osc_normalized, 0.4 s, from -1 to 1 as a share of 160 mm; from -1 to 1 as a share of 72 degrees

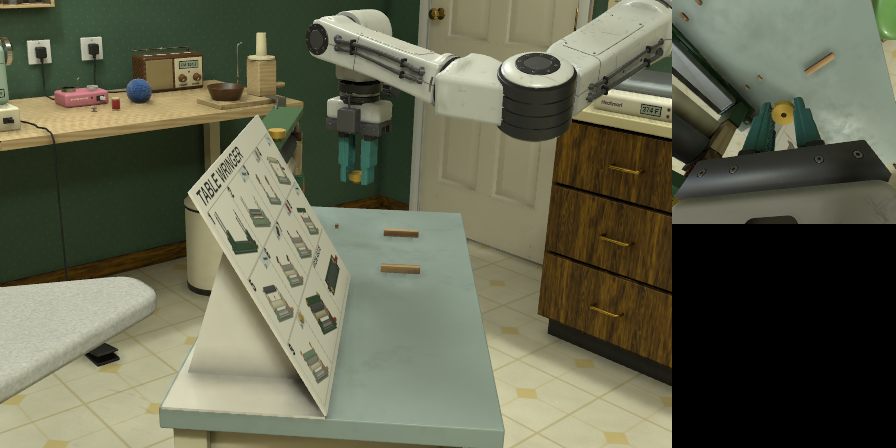R 737 252 159, 0 0 -100, -100 -6 0, 27. Base. Camera 76 1376 517, 50 -80 -32, -84 -53 2

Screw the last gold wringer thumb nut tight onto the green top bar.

[0.445, -0.178, 0.270, 0.001, -0.001, 0.214, 0.99, 0.000, 0.000, 0.000]
